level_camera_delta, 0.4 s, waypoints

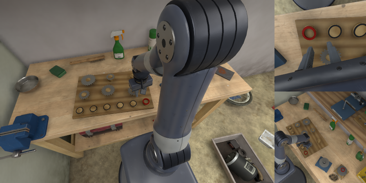R 17 577 392, 0 100 1, -92 1 -39, 35. Camera 668, 0 82 57, 100 0 0

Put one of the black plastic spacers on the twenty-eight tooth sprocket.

R457539473499493501500
